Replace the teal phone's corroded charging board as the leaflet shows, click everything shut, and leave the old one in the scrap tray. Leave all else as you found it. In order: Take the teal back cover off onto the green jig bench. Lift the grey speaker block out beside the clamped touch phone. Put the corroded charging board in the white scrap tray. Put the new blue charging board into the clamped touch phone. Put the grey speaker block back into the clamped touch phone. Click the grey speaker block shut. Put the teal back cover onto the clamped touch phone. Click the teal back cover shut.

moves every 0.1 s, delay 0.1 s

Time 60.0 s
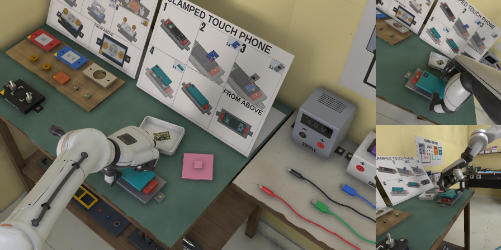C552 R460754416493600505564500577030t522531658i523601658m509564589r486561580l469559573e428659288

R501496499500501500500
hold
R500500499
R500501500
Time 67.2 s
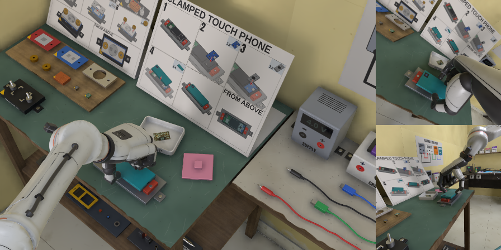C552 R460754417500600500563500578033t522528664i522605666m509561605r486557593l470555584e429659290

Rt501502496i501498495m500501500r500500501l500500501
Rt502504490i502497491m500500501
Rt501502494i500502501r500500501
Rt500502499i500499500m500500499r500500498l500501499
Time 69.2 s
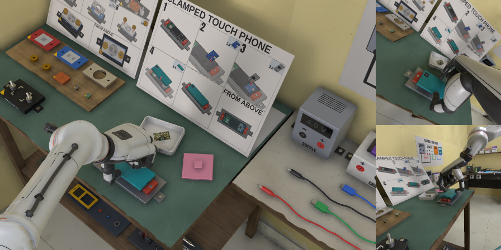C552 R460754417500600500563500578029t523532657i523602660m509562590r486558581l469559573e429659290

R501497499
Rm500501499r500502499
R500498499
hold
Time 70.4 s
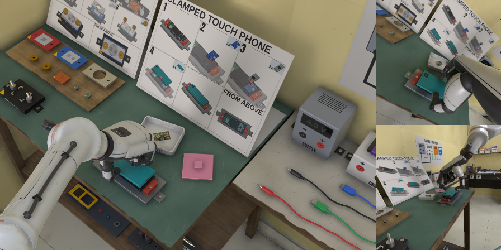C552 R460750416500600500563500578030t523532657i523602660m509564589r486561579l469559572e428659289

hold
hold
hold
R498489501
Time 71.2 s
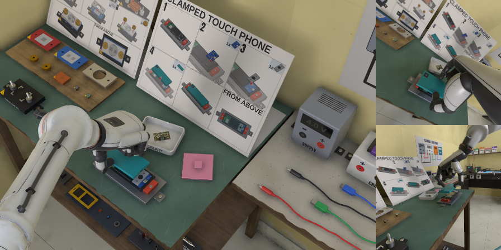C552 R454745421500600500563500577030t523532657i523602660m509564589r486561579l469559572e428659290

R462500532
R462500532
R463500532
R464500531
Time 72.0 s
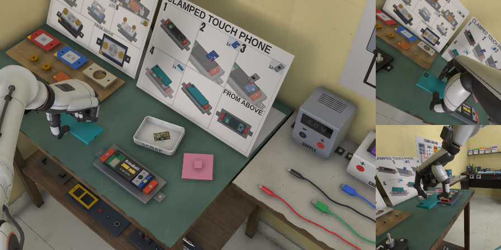C552 R423748447500600499563500577030t523532657i523602660m509564589r486561579l469559572e424664318

R498522502
R500520499
R501517498
R501512499
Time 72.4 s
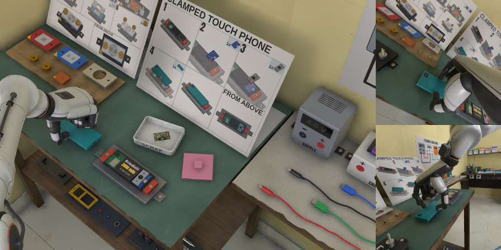C552 R422757449500600500563500577030t523532657i523602660m509564589r486561579l469559572e423665322

R501507499
R500502499
hold
hold
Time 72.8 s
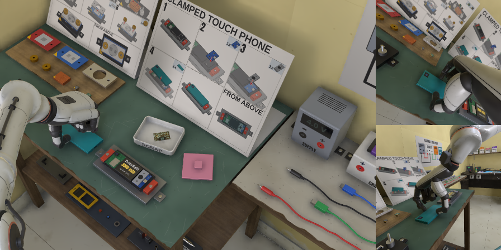C552 R422760449500600500563500577030t523532657i523602660m509564589r486561579l469559572e423665322

hold
Rt500502499i500498499
R500498499t499500500i500499500
R500497499t499499502i499501502
R500496499t497499502i499502504
R500495499t499496508i499504507m500499503r500499502l500499502
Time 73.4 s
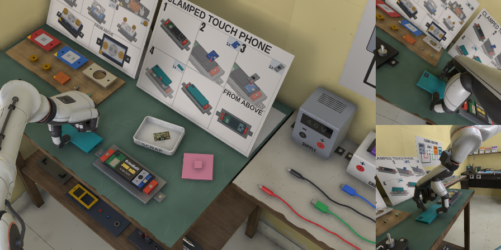C552 R422760449500600500563500577030t522532657i523602661m509564589r486561579l469559572e423665322

R500492499t497496507i499503504m500499508l501496504
R500487499t500497505i500502502m500499508r500497508l500499506
R501485499t501498501m500500509r500498506l501499504
R501490500t501499500m500499508l501499508
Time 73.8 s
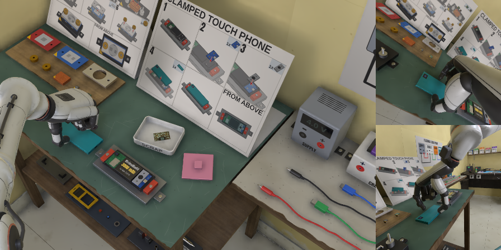C552 R422757448500600500563500577036t519528665i521606667m509563595r486560582l469556575e423665321

Rt501499500m500499507r500500503
R500499499r500500503l501499505
Rr500500503
Rr500500503
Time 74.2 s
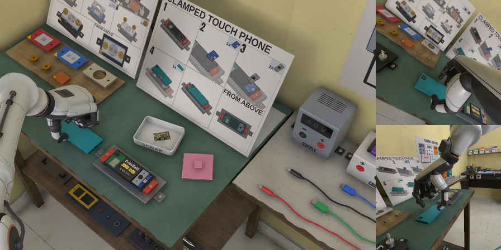C552 R422754449500600500563500577037t521526666i522607667m509562605r486558589l470555583e423665321

Rr500500503
R501493499t501504491i501496491r500499503
R501481498
R510477491t501504491i501496492
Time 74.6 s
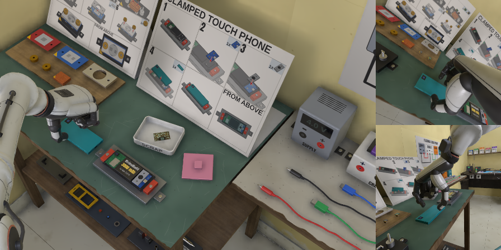C552 R422753448500600500563500577034t522528664i522605665m509562605r486557593l470555584e423665321

R524485478t501504496i501497497
R536494469t500501502i500498500m500500499r500500499
R540497465t500500499i500499499m500500501r499500500
R541499465t500499501i500498499m500500501
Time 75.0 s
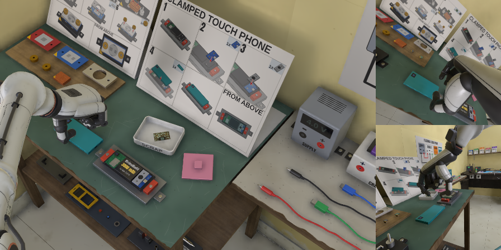C552 R431747441500600501563500578027t523533656i523600657m509562605r486557594l470555584e426662311

R539499466t501502499i501496498m500500498r500501498l500501498
R540499465t500499500i500499500m500500499r501500500l500501500
R539499465t500502499i500498500m500500499r500500499l501500500
R540499465i500502501m500500502r500500501l501500501
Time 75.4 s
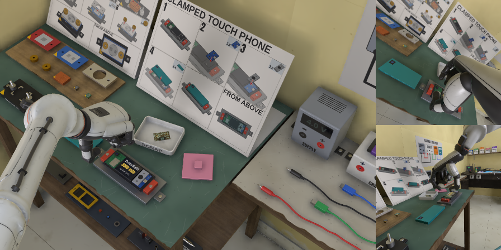C552 R447746428499600501563500578026t523533656i524597656m509562604r486557592l470556583e429659296

R540499466t501501499
R535504470m500500501r500500501l500500501
R524513479
R513519488
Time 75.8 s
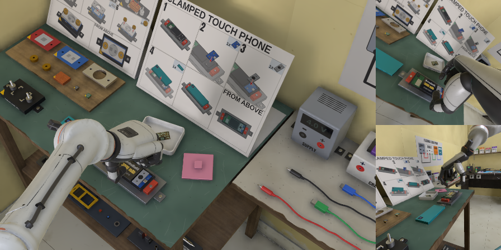C552 R465747412499600501563500578025t523534655i524599657m509562606r486557593l470556584e427659285

R505518495
R501513498
R500507500
R500504499
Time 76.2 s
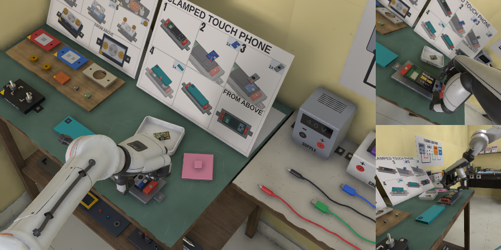C552 R469754409499600500563500578026t524534655i524599657m509562606r486557594l470555585e427659285

hold
hold
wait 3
Rt500507500i500495500
hold
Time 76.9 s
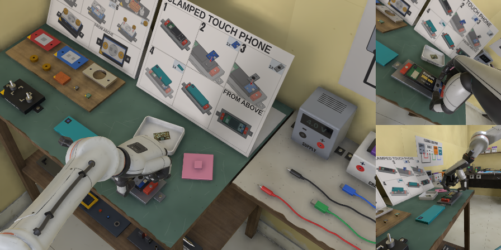C552 R469756409500600500563500577026t524534655i524599657m509562606r486557594l470555585e427659285

Ri500495500
Rt500499499i500499499
Rt500501498i500496498m500500498r500500498l500500498
Rt501502498i501495498m500499495r500500496l501500496
Rr500500496l501501496
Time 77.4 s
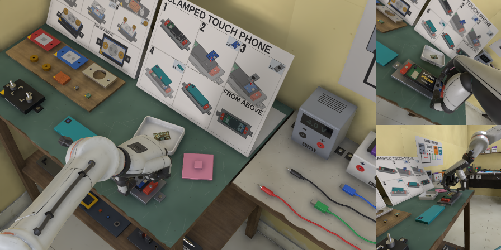C552 R469756409500600500563500577020t524537654i524596657m509562604r486557593l469556584e427659286

Rm500500495r500500496l501501496
Rt500503499m500500495r500500496l501501496
Rr500501496
Rm500500496r500501496l500501497
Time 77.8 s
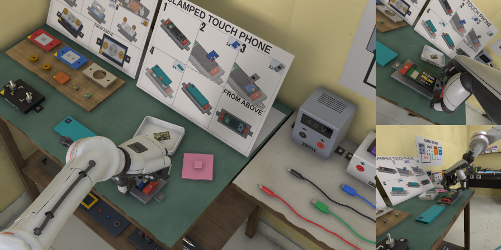C552 R469756409500600500563500577020t524537654i524596657m509561597r486557587l470557578e427659286

Rm500501496r500501496l500501497
hold
R500498499m500501497r499502498l500501498
R500497499
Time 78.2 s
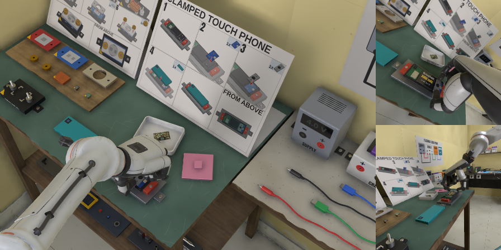C552 R469756409500600500563500577021t524537654i524596657m509562593r486558583l470558575e427659286

hold
Rt500502500m500501500r500501499
Rt500502500i500498499
Ri500498500
Rt500502501i500497501m500498514r500497512l501497511
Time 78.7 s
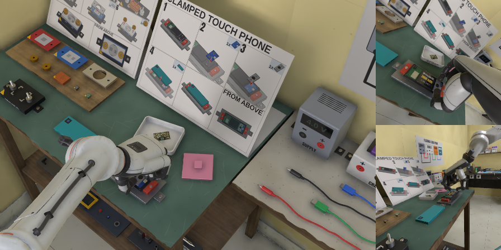C552 R469755409500600500563500577015t524541654i525591655m509563592r486560581l469559574e427659285

Rt500503501
Rt500504501i500496501
Rt500504500i500496500m500501503
Rt500503500i500495500
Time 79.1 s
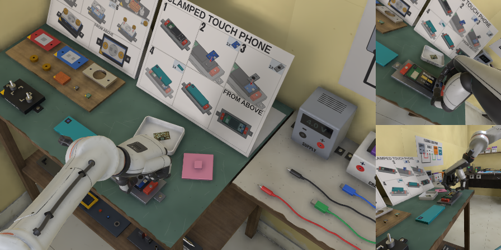C552 R469755409500600500563500577009t524544655i525588656m509561605r486557593l470556584e427659285

Rt500503500i500495500
Rt500503500i500495500
Rt500503500i500495500
Rt500504500i501495500
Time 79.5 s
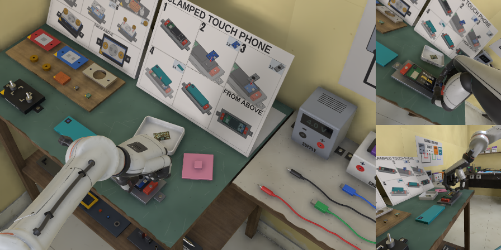C552 R469755409500600500563500577002t524548655i526582657m509562606r486557593l470556585e427659285

Rt500504500i501495500
Rt500504500i501495500
Rt500504500i500496500
R500498499t500499500i499506500
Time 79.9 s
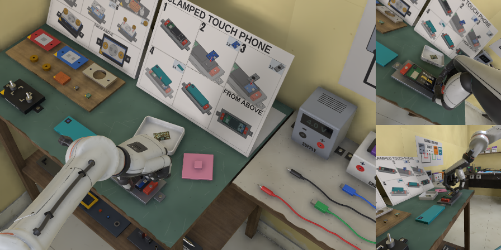C552 R469755409500600500563500577000t524553655i527576657m509562606r486557593l470556585e427659285

R500488499t500492500i498514500
R497479502t500486501i498518499
R485480512t500483501i498517499
R473489523t498483505i497516505
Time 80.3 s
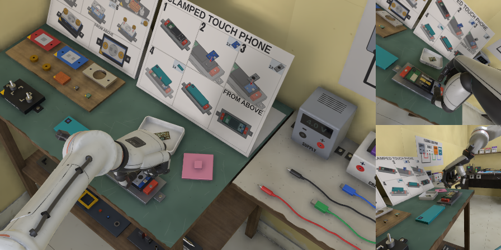C552 R468751410500600501563500577008t524546655i525589657m509562606r486557593l470556585e427659284

R465496530t497487507i498509507
R463499532t497492507i498507508
R463499532t499497504
R463499532t500500501
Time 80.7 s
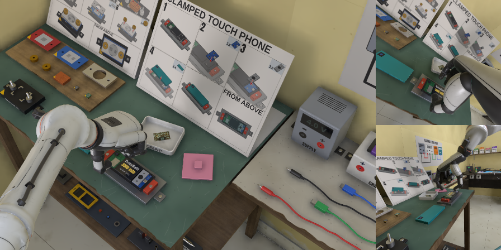C552 R453748423500600500564500577035t521527663i522606665m509562606r486557593l470556585e429659293

R462500532t500500501
R463500531500499500500
R463499532t500499500
R464500531501499501500
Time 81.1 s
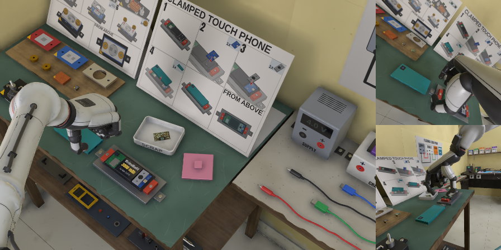C552 R436748437501600499563500578036t521527665i521607666m509562606r486557593l470556585e427661306

R468505527
R473510522
R485515513
R496516503
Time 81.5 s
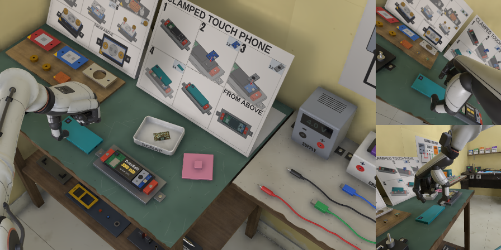C552 R423751448500600499563500578036t521527664i521607666m509562606r486557593l470556585e424664319

R500512499
R501506499
hold
hold
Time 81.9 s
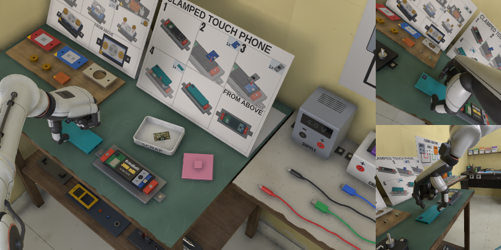C552 R422756449500600500563500578036t521527664i521607666m509562606r486557593l470556585e423665322

R500499499
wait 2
R500505498500499500500
R500510497
R500511498500499500500
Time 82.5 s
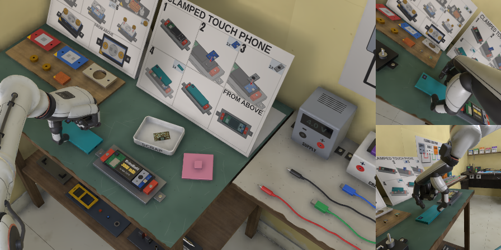C552 R422756449500600500562500578036t521527664i521607666m509562606r486557593l470556585e423665321

R500508499
R501506499
R501504499
hold
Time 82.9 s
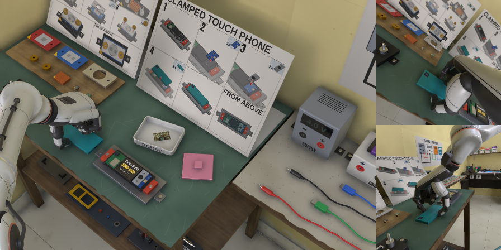C552 R422760448500600500561500579036t521526664i521606665m509562606r486557593l470556585e423665322

hold
Rt502505491i502495491
hold
Rt501504494i501497496
Rt499502504i500497504m500500498r500500499l500500499
